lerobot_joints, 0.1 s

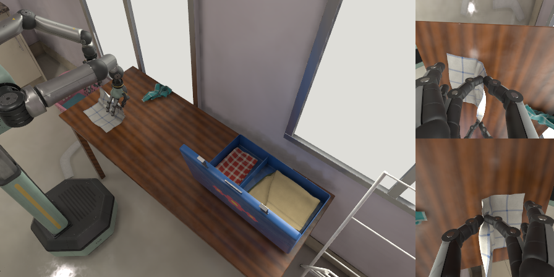R joints 88 4 -126 65 -60 20 -28, 557 -64 103, -15 -1 -99, -99 -4 15, 0, tips 0 -11 145, 23 78 145, 0 5 147, -23 78 145. L joints 86 24 -113 74 -66 12 -37, 560 164 126, -14 -8 -99, 99 3 -14, 0, tips 0 6 146, 23 -78 145, 0 -9 148, -23 -78 145. Torso joints 853. Base. Camera 11 -1296 1452, 43 41 -80, 69 -72 0
{"right_j1.pos": 88.0, "right_j2.pos": 3.9, "right_j3.pos": -125.7, "right_j4.pos": 64.7, "right_j5.pos": -60.4, "right_j6.pos": 19.9, "right_j7.pos": -28.2, "right_grip.pos": 0, "right_thumb_x.pos": 0.0, "right_thumb_y.pos": -10.7, "right_thumb_z.pos": 145.0, "right_index_x.pos": 23.0, "right_index_y.pos": 78.1, "right_index_z.pos": 145.3, "right_middle_x.pos": 0.0, "right_middle_y.pos": 5.4, "right_middle_z.pos": 147.2, "right_ring_x.pos": -23.0, "right_ring_y.pos": 77.9, "right_ring_z.pos": 145.0, "left_j1.pos": 86.1, "left_j2.pos": 24.5, "left_j3.pos": -113.4, "left_j4.pos": 74.5, "left_j5.pos": -66.1, "left_j6.pos": 11.8, "left_j7.pos": -36.8, "left_grip.pos": 0, "left_thumb_x.pos": 0.0, "left_thumb_y.pos": 5.6, "left_thumb_z.pos": 145.9, "left_index_x.pos": 23.0, "left_index_y.pos": -78.1, "left_index_z.pos": 144.8, "left_middle_x.pos": 0.0, "left_middle_y.pos": -9.4, "left_middle_z.pos": 148.4, "left_ring_x.pos": -23.0, "left_ring_y.pos": -77.5, "left_ring_z.pos": 145.0, "t1.pos": 852.8, "forward.pos": 0.0, "left.pos": 0.0, "turn_left.pos": 0.0}

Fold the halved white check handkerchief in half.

{"right_j1.pos": 87.8, "right_j2.pos": 5.1, "right_j3.pos": -124.8, "right_j4.pos": 67.4, "right_j5.pos": -60.0, "right_j6.pos": 17.8, "right_j7.pos": -26.4, "right_grip.pos": 0, "right_thumb_x.pos": 0.0, "right_thumb_y.pos": 3.3, "right_thumb_z.pos": 138.5, "right_index_x.pos": 23.0, "right_index_y.pos": 78.1, "right_index_z.pos": 145.2, "right_middle_x.pos": 0.0, "right_middle_y.pos": -16.2, "right_middle_z.pos": 135.6, "right_ring_x.pos": -23.0, "right_ring_y.pos": 78.6, "right_ring_z.pos": 144.8, "left_j1.pos": 85.8, "left_j2.pos": 26.5, "left_j3.pos": -113.0, "left_j4.pos": 78.4, "left_j5.pos": -65.4, "left_j6.pos": 9.5, "left_j7.pos": -35.2, "left_grip.pos": 0, "left_thumb_x.pos": 0.0, "left_thumb_y.pos": -9.7, "left_thumb_z.pos": 138.5, "left_index_x.pos": 23.0, "left_index_y.pos": -78.2, "left_index_z.pos": 144.7, "left_middle_x.pos": 0.0, "left_middle_y.pos": 15.1, "left_middle_z.pos": 136.2, "left_ring_x.pos": -23.0, "left_ring_y.pos": -78.1, "left_ring_z.pos": 145.1, "t1.pos": 852.8, "forward.pos": 0.0, "left.pos": 0.0, "turn_left.pos": 0.0}
